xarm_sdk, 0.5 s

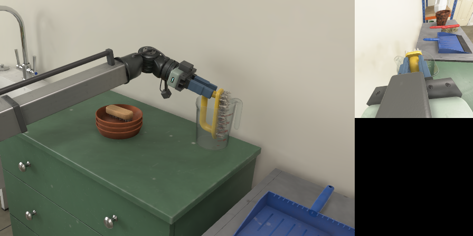R 1100 507 172, 83 -48 -28, -50 -86 0, 26. Camera 847 -559 591, 13 89 -43, 99 -12 6
arm.set_servo_cartesian([1100.2, 507.3, 172.2, 180.0, -73.9, -30.1])
arm.set_gripper_position(233)

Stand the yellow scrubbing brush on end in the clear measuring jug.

arm.set_servo_cartesian([1099.8, 507.1, 158.7, 180.0, -73.9, -30.2])
arm.set_gripper_position(351)
